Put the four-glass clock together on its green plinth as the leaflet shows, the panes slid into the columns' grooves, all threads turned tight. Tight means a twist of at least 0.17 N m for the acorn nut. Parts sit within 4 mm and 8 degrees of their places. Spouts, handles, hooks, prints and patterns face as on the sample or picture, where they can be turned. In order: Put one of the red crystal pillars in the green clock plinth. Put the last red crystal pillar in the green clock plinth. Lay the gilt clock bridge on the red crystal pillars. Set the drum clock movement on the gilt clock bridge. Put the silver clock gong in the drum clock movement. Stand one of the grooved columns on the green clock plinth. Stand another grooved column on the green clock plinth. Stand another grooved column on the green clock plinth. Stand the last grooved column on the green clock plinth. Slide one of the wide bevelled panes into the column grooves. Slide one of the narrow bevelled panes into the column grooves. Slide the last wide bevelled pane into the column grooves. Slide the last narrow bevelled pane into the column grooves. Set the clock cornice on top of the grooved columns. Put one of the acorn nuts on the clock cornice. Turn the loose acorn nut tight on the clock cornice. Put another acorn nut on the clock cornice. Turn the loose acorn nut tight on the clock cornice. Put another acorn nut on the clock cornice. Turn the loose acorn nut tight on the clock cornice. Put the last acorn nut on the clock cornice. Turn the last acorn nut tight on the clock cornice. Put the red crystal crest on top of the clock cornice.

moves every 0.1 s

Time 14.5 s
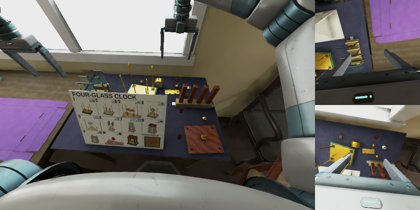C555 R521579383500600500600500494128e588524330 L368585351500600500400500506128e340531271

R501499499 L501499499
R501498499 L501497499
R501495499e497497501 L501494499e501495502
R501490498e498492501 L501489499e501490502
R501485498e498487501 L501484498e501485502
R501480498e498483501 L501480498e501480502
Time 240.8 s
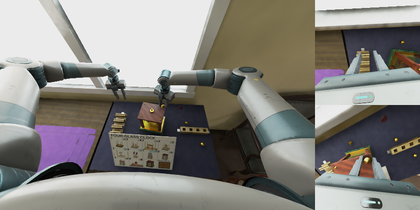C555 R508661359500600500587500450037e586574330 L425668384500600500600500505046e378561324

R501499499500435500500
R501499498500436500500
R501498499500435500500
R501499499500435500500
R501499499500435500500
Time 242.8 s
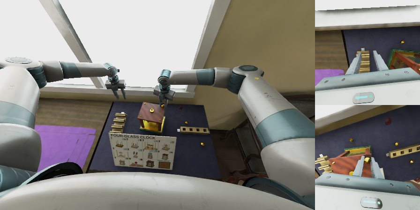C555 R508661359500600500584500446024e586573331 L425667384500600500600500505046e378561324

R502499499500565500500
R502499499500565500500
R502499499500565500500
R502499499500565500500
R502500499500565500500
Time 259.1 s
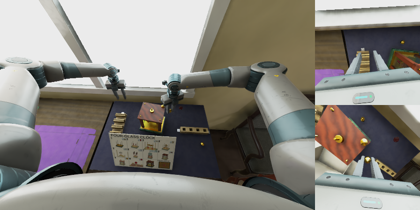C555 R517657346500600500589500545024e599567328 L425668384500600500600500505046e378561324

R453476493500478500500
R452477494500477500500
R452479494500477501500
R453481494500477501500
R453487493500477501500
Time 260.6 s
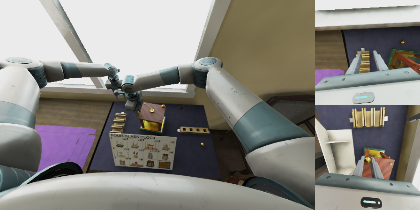C555 R465656340500600500523500597024e548567335 L425668384500600500600500505046e379561324

hold
hold
hold
hold
hold
R502499498
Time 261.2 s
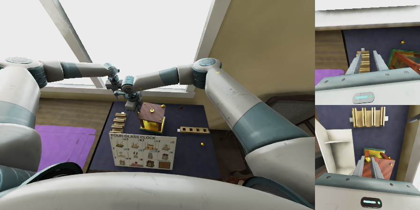C555 R465657340500600500522500597024e547568335 L425668384500600500600500505046e379561324

hold
hold
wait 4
R503498498
R505498498
R506499498
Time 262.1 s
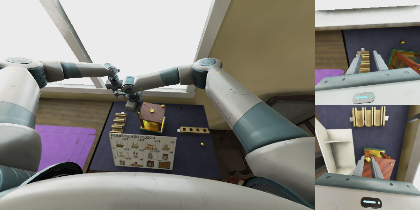C555 R465657340500600500523500597024e548568335 L425668384500600500600500505046e379561324

R507499498
R507499498
R507499498
R507499497
R507499497
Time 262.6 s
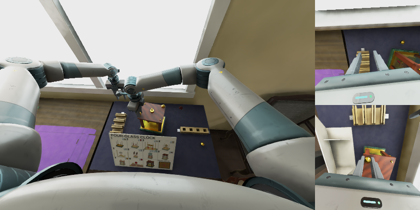C555 R468657340500600500523500597024e550568335 L425668384500600500600500505046e379561324

R506499497
R504500498
R502502499
R501503499
R501504499
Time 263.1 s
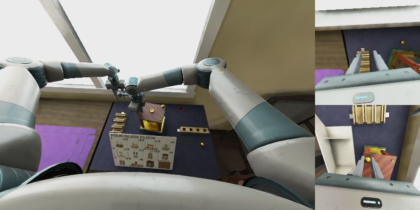C555 R469658339500600500523500597024e551568335 L425668384500600500600500505046e379561324

R501504498
R501504498
R501504499
R501503499
hold
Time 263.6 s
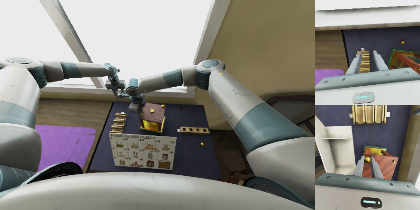C555 R469660339500600499523501597024e551570335 L425668384500600500600500505046e379561324

hold
hold
R501499499501523500500
R501499499501546500500
R501499499501562500500
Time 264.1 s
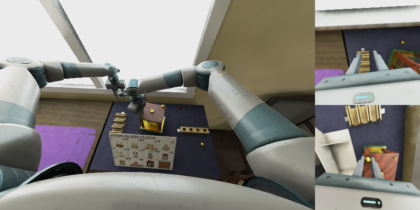C555 R469660339500600500545501589024e552571334 L425668384500600500600500505046e379561324

R501499499501565499500
R501499499500566499500
R500499499500566499500
R500499499500566499500
R500499499500566500500
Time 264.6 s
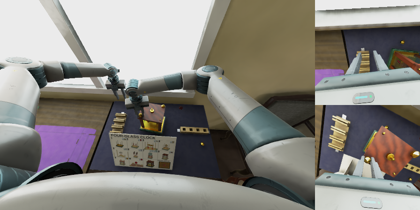C555 R469660339500600500600500509024e552575334 L425668384500600500600500505046e379561324

R500499499500567500500
R500499500500567500500
R500499500500567500500
R500499500500566500500
R501499500500566500500
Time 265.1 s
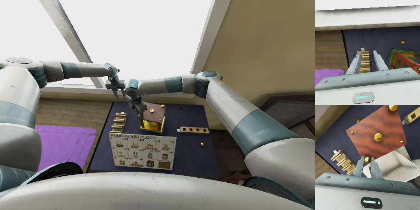C555 R468660339500600500559500419024e553581332 L425668384500600500600500505046e379561324

R501499500500566500500
R501499500500566500500
R501499500500567500500
R501499500500567500500
R501499500500566500500
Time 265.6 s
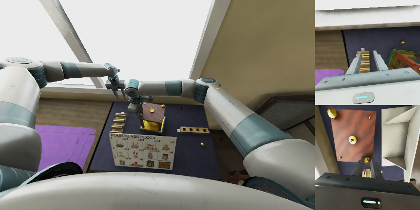C555 R469660340500600500461501408024e553588330 L425668384500600500600500505046e379561324

R501499500500566500500
R502499500500566501500
R502499500500567501500
R502499500500566501500
R502499500500566501500
